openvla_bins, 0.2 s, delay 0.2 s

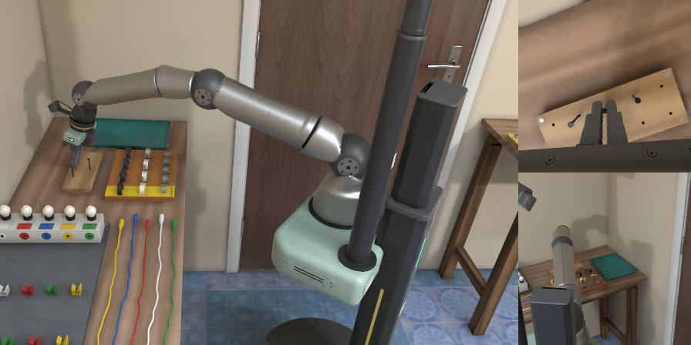R -536 -35 1506, -33 77 54, 17 -51 84, 5. Base. Camera 866, 8 -84 -53

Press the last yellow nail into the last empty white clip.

137 113 123 128 125 126 1 128 128 128
